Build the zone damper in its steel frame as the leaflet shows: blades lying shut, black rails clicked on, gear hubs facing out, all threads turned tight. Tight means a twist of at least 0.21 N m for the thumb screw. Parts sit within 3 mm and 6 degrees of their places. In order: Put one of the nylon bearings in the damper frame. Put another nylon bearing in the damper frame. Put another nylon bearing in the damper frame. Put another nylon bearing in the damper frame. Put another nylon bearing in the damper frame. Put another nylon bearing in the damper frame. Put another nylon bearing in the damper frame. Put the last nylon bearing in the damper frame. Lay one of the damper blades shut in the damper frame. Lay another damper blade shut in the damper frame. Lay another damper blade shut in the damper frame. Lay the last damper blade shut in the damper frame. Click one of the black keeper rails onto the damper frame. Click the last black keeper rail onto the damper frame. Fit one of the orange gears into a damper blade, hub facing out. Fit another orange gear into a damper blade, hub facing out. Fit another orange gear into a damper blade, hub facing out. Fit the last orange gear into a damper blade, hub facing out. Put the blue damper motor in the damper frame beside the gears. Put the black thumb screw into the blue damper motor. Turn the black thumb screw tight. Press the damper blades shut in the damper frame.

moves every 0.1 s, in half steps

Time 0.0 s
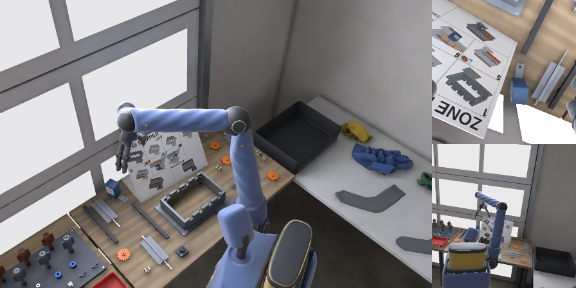C546 R423859578501600500458501409152t500408677i515590678m485590678e534790566

R501498497
R501496497
R501490497e497496503
R503482497e497488503
R503476497e498480505
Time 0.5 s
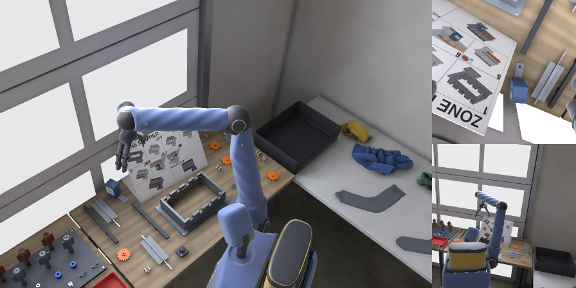C546 R423857578501600500458500409152t500408677i515590678m485590678e534789566

R501472497e498474505
R501464497e495468504
R501458497e495462503
R501452497e495458498
R501446497e494454492
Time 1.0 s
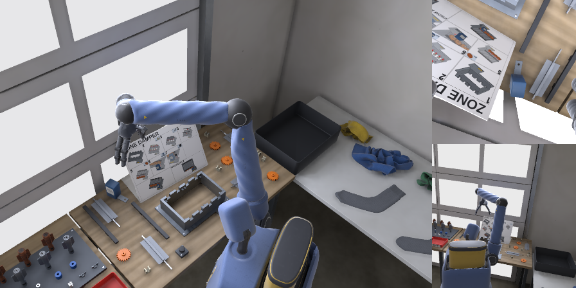C546 R423846578501600500458500409152t500408677i515590678m485590678e534779566

R500442496e493454490
R500446496e493456494
R500454496e495458503
R501456497e497458503
R503454497e497456503
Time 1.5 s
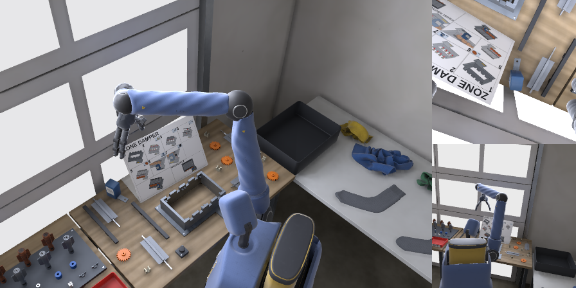C546 R423834578501600500458500409152t500408677i515590678m485590678e534767564

R502454495e497458503
R501452497e495458503
R501456497e495460504
R501458497e497460508
R503456497e495460504
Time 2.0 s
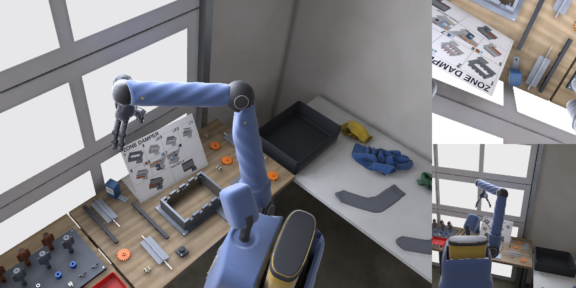C546 R423824578501600500458500409152t500408677i515590678m485590678e534756564

R502454495e496458502
R500456496e497460503
R500452496e496458500
R501454497e495460503
R503454497e495460504
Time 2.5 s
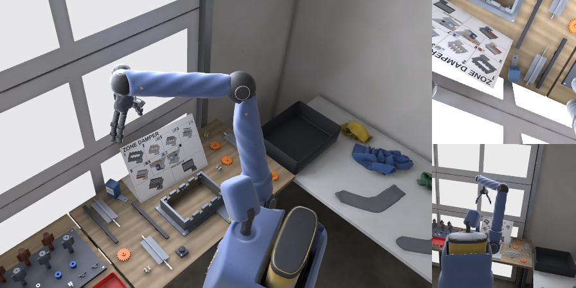C546 R423811578501600500458500409152t500408677i515590678m485590678e534745564

R503456497e496460506
R501456497e496458506
R500454496e496456502
R500454496e495458504
R502452495e496458502
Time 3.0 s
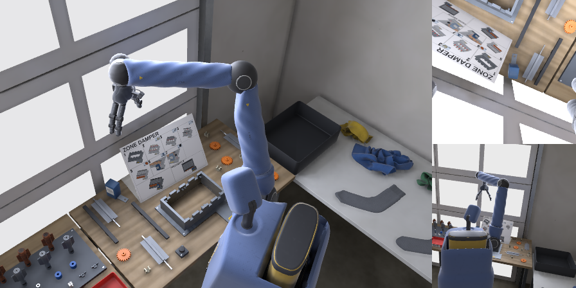C546 R423800578501600500458500409152t500408677i515590678m485590678e534733564

R503454497e495460504
R501456497e495460504
R501454497e495458503
R501452497e496458500
R502454495e498458505
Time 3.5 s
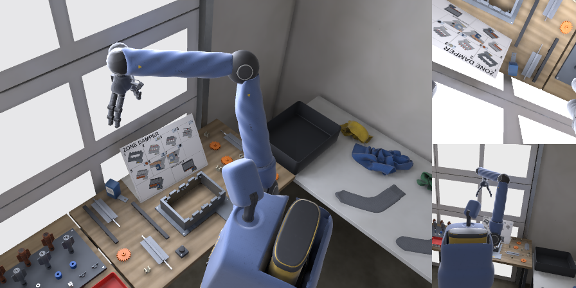C546 R423788578501600500458500409152t500408677i515590678m485590678e534722564

R502456495e496458506
R503452497e495458503
R501452497e494458501
R500456496e495458504
R500456496e496460506
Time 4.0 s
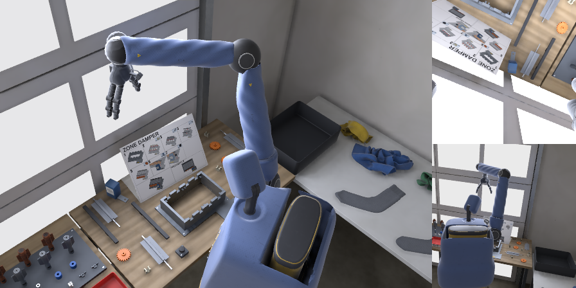C546 R423777578501600500458500409152t500408677i515590678m485590678e534711564

R503452497e495458503
R503454497e497458503
R502454495e497458503
R502454495e495458503
R500454496e495458504
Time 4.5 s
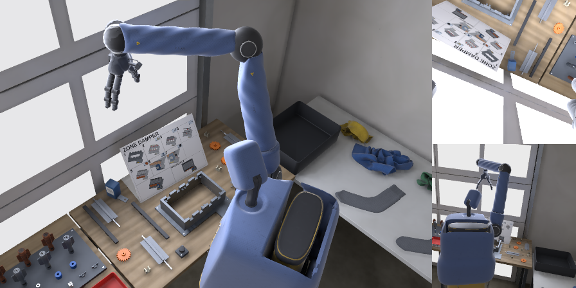C546 R423766578501600500458500409152t500408677i515590678m485590678e534699564

R500460496e497460512
R503466497e498462521
R503472497e499472516
R501480497e497484508
R501486497e496492502
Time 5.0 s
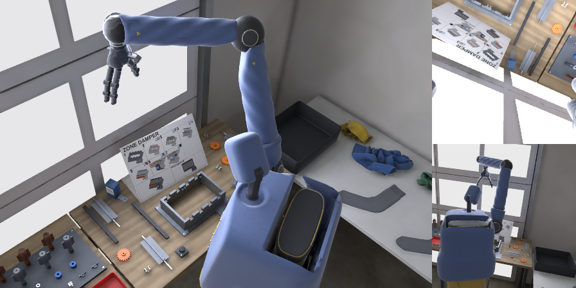C546 R423759578501600500458500409152t500408677i515590678m485590678e534690567

hold
hold
hold
hold
R502490495e495496503
R502478495e495484503
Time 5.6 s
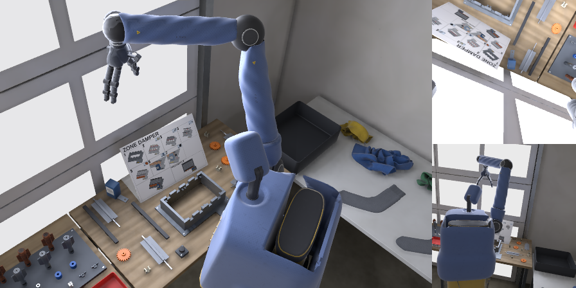C546 R423758578501600500458500409152t500408677i515590678m485590678e534690567

R502468495e495472503
R502458495e495464503
R503450497e494458496
R501442497e491454486
R500444496e490456489
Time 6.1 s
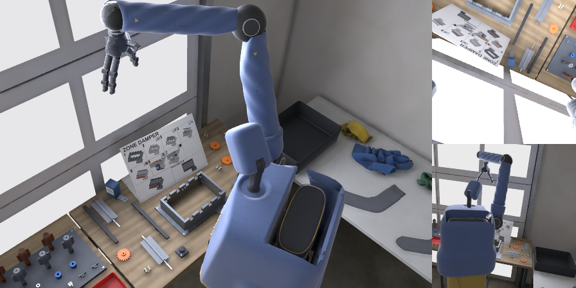C546 R423746578501600500458500409152t500408677i515590678m485590678e534679565

R501452493e492458497
R502456495e495458503
R501454497e495458503
R501456497e496458506
R502454495e495458504
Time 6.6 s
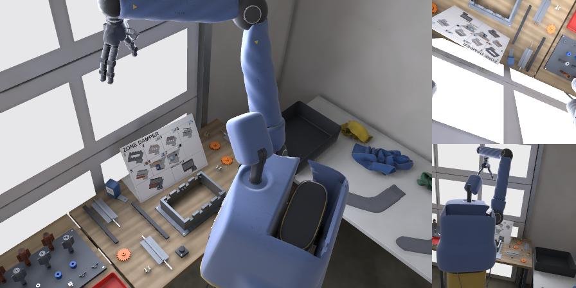C546 R423735578501600500458500409152t500408677i515590678m485590678e534668564

R502452495e495458503
R502452495e494458501
R502456495e495460504
R502456495e495460504
R502454495e495460503
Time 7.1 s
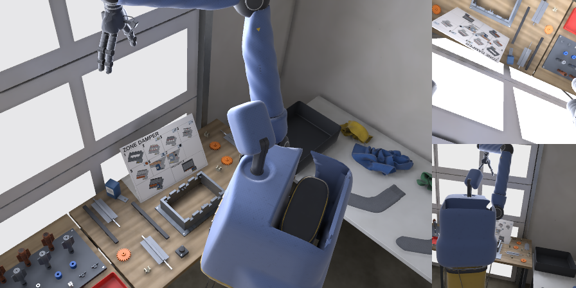C546 R423723578501600500458500409152t500408677i515590678m485590678e534656564

R503456497e495460503
R500458496e495460504
R500454496e495458503
R502452495e495458503
R502454495e496460506
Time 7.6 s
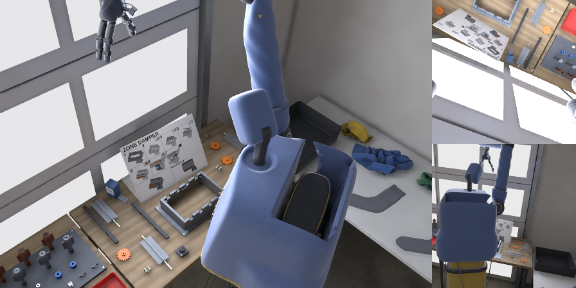C546 R423712578501600500458500409152t500408677i515590678m485590678e534645564

R502458495e495460509
R503462497e496460515
R503472497e498468519
R503482497e497482512
hold
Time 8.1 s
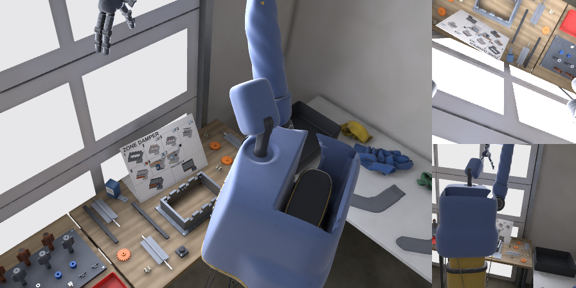C546 R424705578501600500458501409152t500408677i515590678m485590678e534636567

hold
hold
hold
hold
B498502498
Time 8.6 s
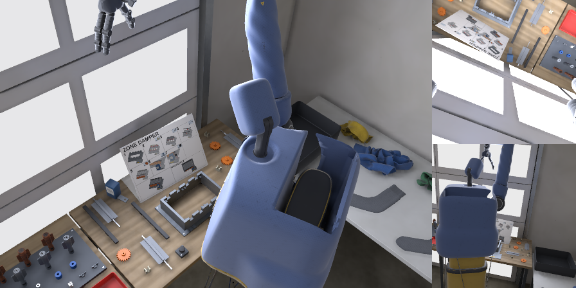C546 R423705578501600500458500409152t500408677i515590678m485590678e534636566

B491507493
B481514484
B471523475
B462530468
B455536462
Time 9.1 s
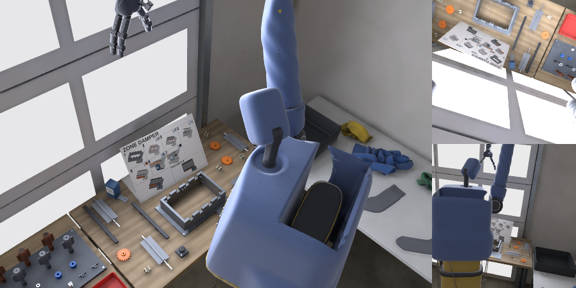C546 R438705574501600500452500412152t500408677i515590678m485590678e549636554

B451539459
B450540458
B451540458
B453538460
B460532466
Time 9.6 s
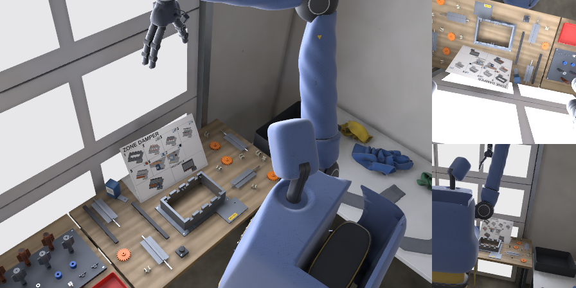C546 R470705559501600500439500421152t500408677i515590678m485590678e573636526

B468524474
B478517482
B489508491
hold
hold
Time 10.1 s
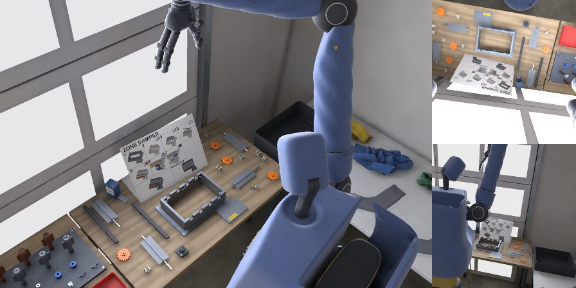C546 R480705555501600500435500424152t500408677i515590678m485590678e583637515

hold
hold
hold
R504492485
hold
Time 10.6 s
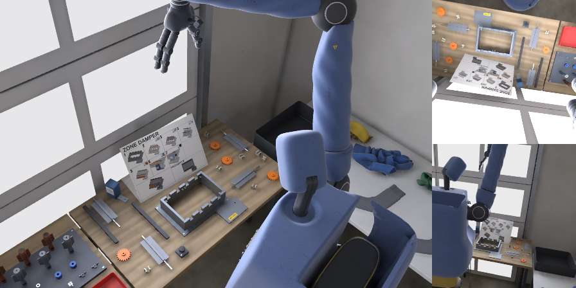C546 R479705554501600500435501424152t500408677i515590678m485590678e583636514

hold
hold
hold
R510538508t500506500i500494500m500494500e528510536
R522578519500498500500t500512500i500488500m500488500e550524576
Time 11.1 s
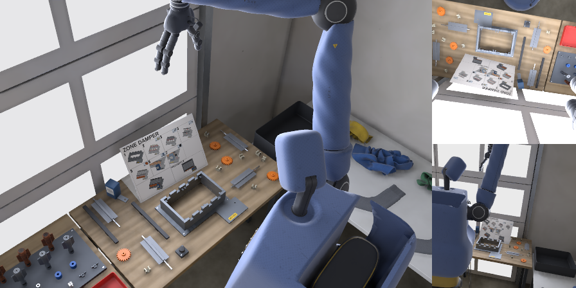C546 R480711556501600500435501424151t500412677i515586679m485586679e585637516

R529602530500496500500t500511500i500489500m500489500
R528602536501496502500t500509499i500490499m500490499
R522604534499496503500t500507499i500489499m500489499
R520600528t500506500i500489500m500489500
R523600525501496502500t500506500i500488500m500488500
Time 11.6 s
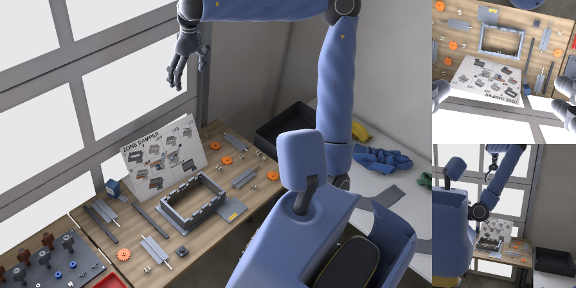C546 R487738566501600500438500422119t500426677i515567678m485567678e596648541

R525600526t500507500i500488500m500488500e530558588
R526596528500496500500t500508500i500488500m500488500e525558583
R525600530t500508500i500488500m500488500e520570590
R524600533500498500500t500509500i500488500m500488500e520578592
R524600533501498502500t500509500i500488500m500488500e521572578
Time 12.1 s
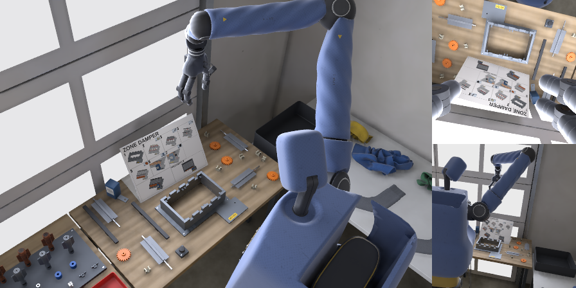C546 R493765575501600500440500420087t500439677i515549678m485549678e602664563

R525598530501496502500t500510500i500488500m500488500e519558560
R526598528t500510500i500488500m500488500e517558556
R526600528500496500500t500510500i500488500m500488500e515580570
R525600530t500512500i500489500m500489500e517584569
R524602533500498500500t500512500i500495500m500495500e514572555
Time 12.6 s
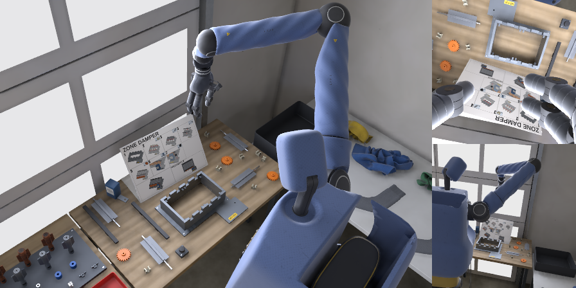C546 R499792584501600499443500418053t500456677i515531678m485531678e606681579

R524600533503496501500t500512500i500496500m500496500e513564547
R525600530503496501500t500512500e517584556
R527596529t500503499i500496499m500496499e519586555
R528600531500498500500t500511496i500489497m500489497e516574543
R525598530501496502500t500503500i500498500m500498500e511560533
